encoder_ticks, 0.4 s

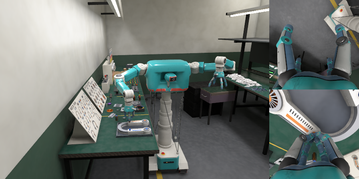R joints 63 58 -64 68 -96 82 -69, 550 -403 857, 0 0 -100, 1 -100 0, 0, tips 0 -6 124, 7 0 124, 0 6 125, -8 0 125. L joints 65 81 -39 114 -78 107 -40, 393 360 1071, 0 0 -100, 0 -100 0, 126, tips 0 73 123, 73 0 123, 0 -73 123, -73 0 123. Torso joints 436. Base. Camera 1872 -388 1516, -96 2 -30, 3 100 -2
2770,2703,1324,2819,956,2981,1265,0,0,-6,124,7,0,124,0,6,125,-8,0,125,2786,2966,1607,3340,1164,3261,1595,126,0,73,123,73,0,123,0,-73,123,-73,0,123,436,0,0,2048

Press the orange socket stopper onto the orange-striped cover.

2769,2702,1322,2818,957,2981,1265,0,0,3,120,-5,0,118,0,-6,118,7,0,117,2787,2965,1607,3339,1164,3262,1595,126,0,73,123,73,0,123,0,-73,123,-73,0,123,436,0,0,2048
